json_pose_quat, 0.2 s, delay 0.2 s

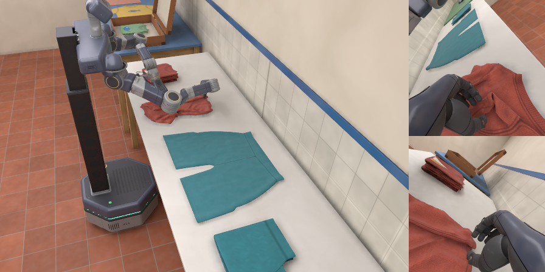R 604 -49 77, 4 34 -94, 11 93 34, 27, tips 15 26 124, 21 67 125, 4 68 125, -13 69 122, -28 70 109. L 325 -26 49, 1 -3 -100, -23 97 -3, 27, tips 15 -26 124, 21 -68 125, 4 -68 125, -13 -69 121, -27 -70 109. Base. Camera -24 -1840 1226, 26 74 -62, 95 -33 1
{"right": {"position": [0.604, -0.049, 0.077], "rotation": [0.011, 0.056, 0.983, 0.175], "gripper": 0.027, "thumb": [0.015, 0.026, 0.124], "index": [0.021, 0.067, 0.125], "middle": [0.004, 0.068, 0.125], "ring": [-0.013, 0.069, 0.122], "little": [-0.028, 0.070, 0.109]}, "left": {"position": [0.325, -0.026, 0.049], "rotation": [0.002, -0.114, 0.993, -0.017], "gripper": 0.027, "thumb": [0.015, -0.026, 0.124], "index": [0.021, -0.068, 0.125], "middle": [0.004, -0.068, 0.125], "ring": [-0.013, -0.069, 0.121], "little": [-0.027, -0.070, 0.109]}, "base": [0.000, 0.000, 0.000]}

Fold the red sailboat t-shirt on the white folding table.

{"right": {"position": [0.604, -0.050, 0.077], "thumb": [0.015, 0.027, 0.124], "little": [-0.028, 0.069, 0.109]}, "left": {"position": [0.325, -0.026, 0.022], "rotation": [0.002, -0.113, 0.993, -0.016], "gripper": 0.026, "middle": [0.004, -0.067, 0.125]}}
